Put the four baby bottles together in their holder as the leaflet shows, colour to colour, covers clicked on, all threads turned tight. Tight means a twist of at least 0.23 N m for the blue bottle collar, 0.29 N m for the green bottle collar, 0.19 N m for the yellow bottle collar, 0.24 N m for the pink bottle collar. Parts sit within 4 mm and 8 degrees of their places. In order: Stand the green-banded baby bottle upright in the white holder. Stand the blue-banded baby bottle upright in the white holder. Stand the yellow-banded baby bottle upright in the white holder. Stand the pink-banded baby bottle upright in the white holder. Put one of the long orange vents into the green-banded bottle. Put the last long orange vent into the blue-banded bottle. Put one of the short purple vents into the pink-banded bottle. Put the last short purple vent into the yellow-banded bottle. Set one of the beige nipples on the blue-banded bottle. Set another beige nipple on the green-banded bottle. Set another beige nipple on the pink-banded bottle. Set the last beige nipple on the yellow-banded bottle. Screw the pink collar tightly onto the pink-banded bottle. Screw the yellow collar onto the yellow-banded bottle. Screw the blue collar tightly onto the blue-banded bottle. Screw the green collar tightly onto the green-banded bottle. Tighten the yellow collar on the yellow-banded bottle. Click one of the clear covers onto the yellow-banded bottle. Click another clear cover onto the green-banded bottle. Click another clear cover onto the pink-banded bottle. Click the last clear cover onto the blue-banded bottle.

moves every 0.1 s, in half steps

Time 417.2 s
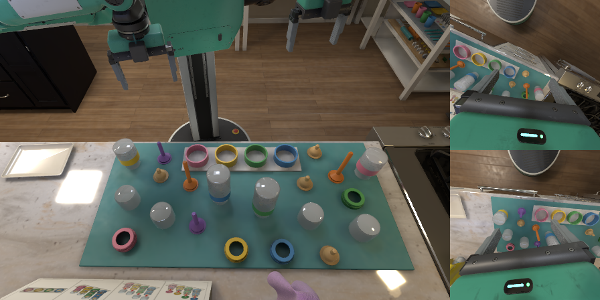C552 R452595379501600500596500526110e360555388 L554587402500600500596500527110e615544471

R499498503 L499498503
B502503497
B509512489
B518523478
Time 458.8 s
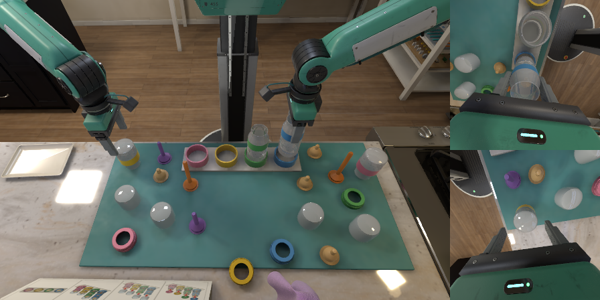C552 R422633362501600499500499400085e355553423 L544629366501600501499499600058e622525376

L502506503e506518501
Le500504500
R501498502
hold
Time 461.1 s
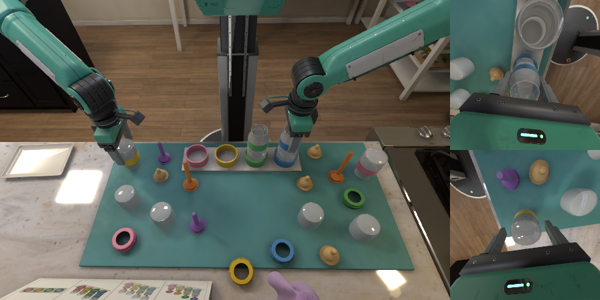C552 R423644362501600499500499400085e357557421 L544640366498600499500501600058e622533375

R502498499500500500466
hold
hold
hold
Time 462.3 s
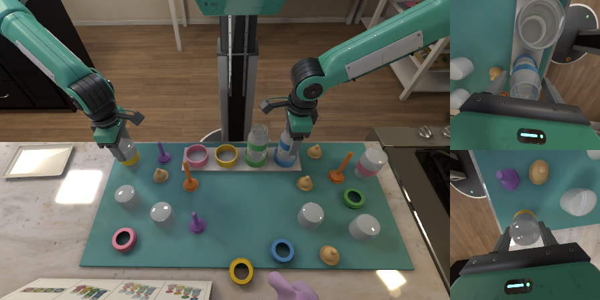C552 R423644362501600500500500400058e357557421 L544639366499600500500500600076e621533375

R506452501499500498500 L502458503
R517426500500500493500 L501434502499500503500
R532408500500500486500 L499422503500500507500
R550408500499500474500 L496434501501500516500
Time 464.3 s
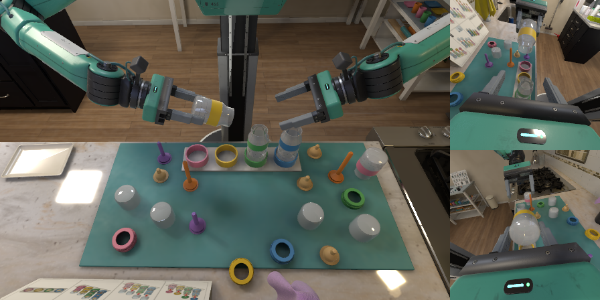C552 R487600359595532500500499400058e362570418 L530604361410543500500500600084e655554409

R564474498499500462500 L486472497501500538500
R562474499499500462500 L486472497500500539500
R558476500500500464500 L489472498500500539500
R545480499500500471500 L489474498500500536500e487560516
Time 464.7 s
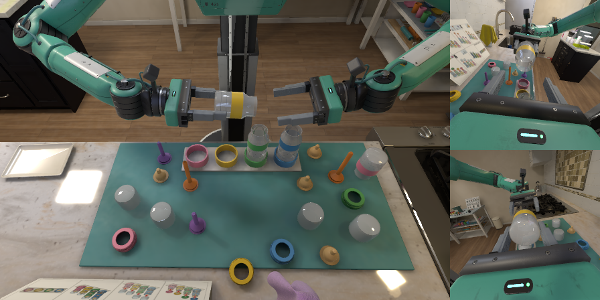C552 R500595359600506500500500400058e370586417 L528599360401517500500500600084e654569415

R532484500498500479500 L491476497502500535500
R516492502 L492480498502500528500
L494486502501500519500
L497490502499500510500
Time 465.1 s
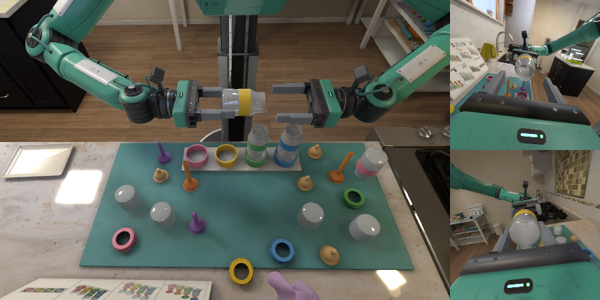C552 R503594358600499500500499400058e375592417 L527596359400500500500500600084e652578417

hold
hold
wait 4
R498498504 L497498502
hold
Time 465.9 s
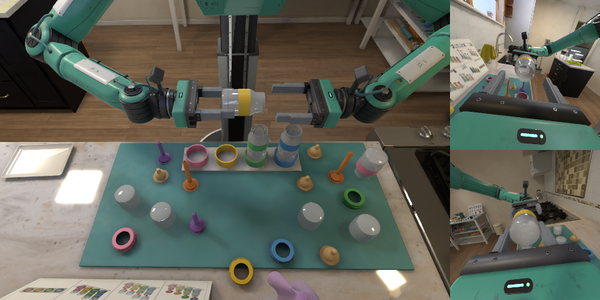C552 R503594359600500500500499400058e375592417 L526595359400499500500500600084e651579417

R497500502501500497500 L498500504
hold
L499498503
L497498502
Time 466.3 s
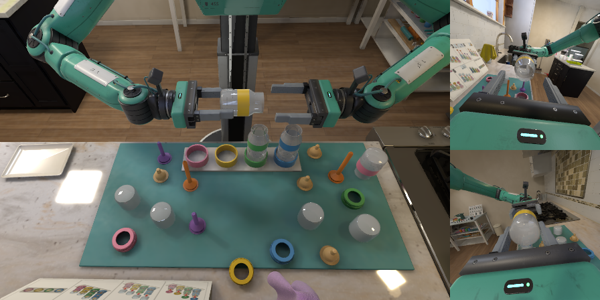C552 R503594359600499500500500400058e375593417 L526595359400499500500500600084e651579417

L483500504
L466502506500498500500
R499498503 L448500506
L441498506
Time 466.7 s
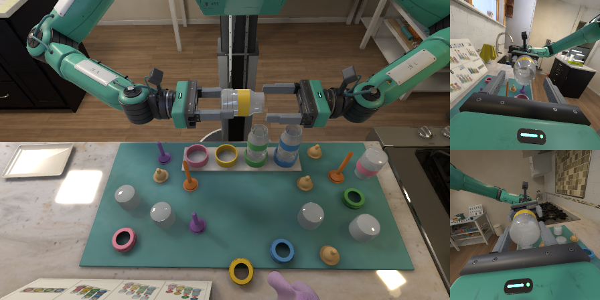C552 R503594359600499500500500400058e375593417 L519596360400499499499500600084e648582414

L443498505
L452498504
L466498503e478504474
L479498505
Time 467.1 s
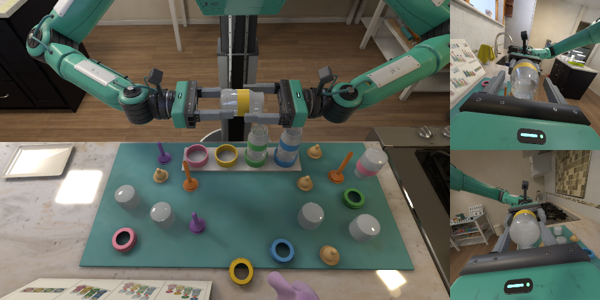C552 R503594359600499500500500400058e375593417 L509596359400499499499500600084e642585408

L491498504
hold
hold
L501498502500500500466
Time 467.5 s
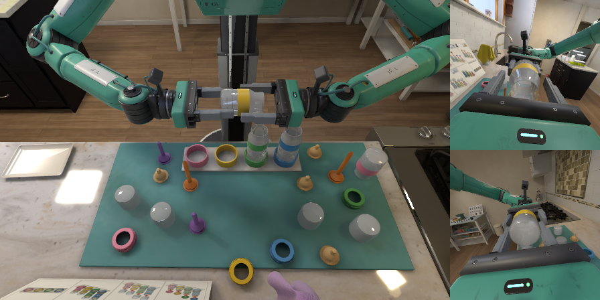C552 R503594359600499500500500400058e375593417 L508596360400499499499500600084e641585407

hold
hold
hold
R501498502498500501526
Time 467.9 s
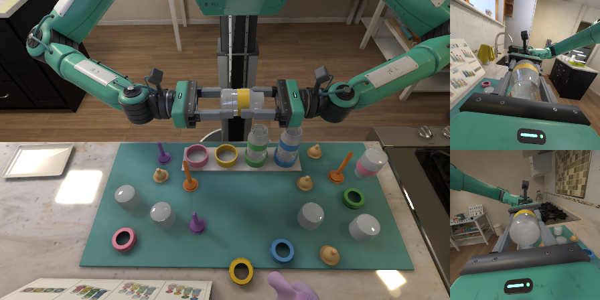C552 R503594359600499500500500400058e375593417 L508596359400499499499500600058e641585407

hold
L501500504500500500490
hold
R497498502
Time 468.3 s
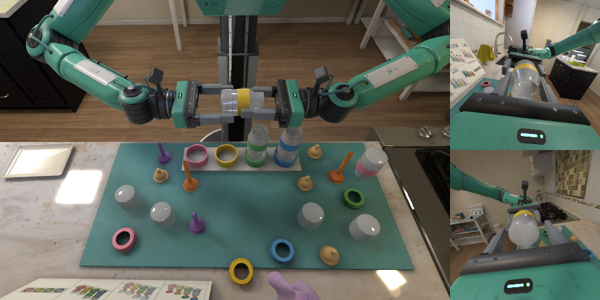C552 R503594359600499500500499400084e375592417 L508596360400499499499500600058e641585407

R481498503
R469498504
R476498504 L498496501e493518507
R491498504 Le489538519
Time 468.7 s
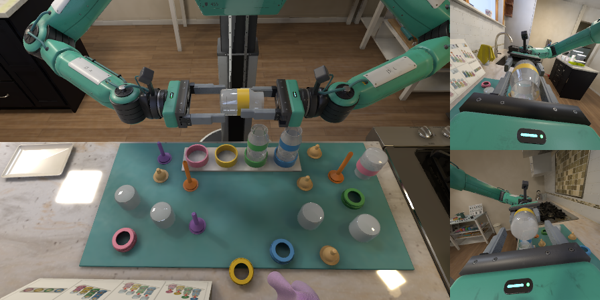C552 R498594359600499500500499400084e372591420 L507596359400499499499500600058e641586408

Le485546524
Le483548528
Le480552531
R499500503 L502498503e477552530
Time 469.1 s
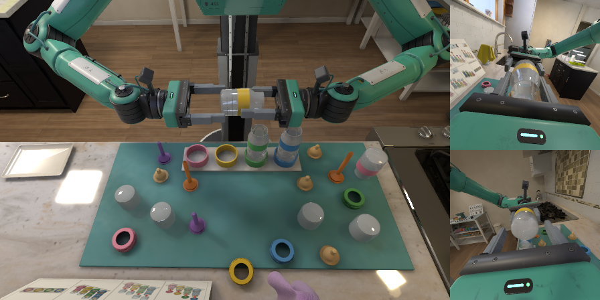C552 R498594359600499500500499400084e372591420 L508596359400499499499500600058e637596414

R469500504e485488513 L512494504e486538529
R431498505 L524488503e500514522
R410496505 L518486502499500498500
R402494505 L505490504500500493500
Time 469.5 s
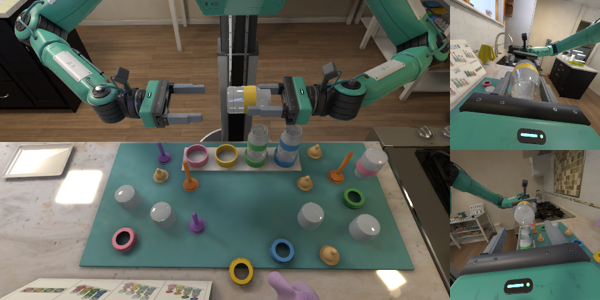C552 R483594359600499500500499400084e366587426 L511594360400500499499500600058e637600419

R403492503502500499500 L493502504499500481500
R403492503 L489518505498500472500
R406492503500500500500 L486530507498500468500
R411492504e474460529 L487538509500500464500
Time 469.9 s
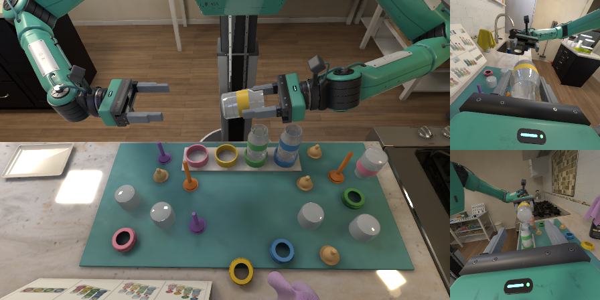C552 R462592359600499500500500400084e358579436 L508599361402521499499500600058e640590411

R431492505 L489540509499502462500
R452492504 L489540509499502462500
R475496502 L491540508499500462500
L491540508499500462500
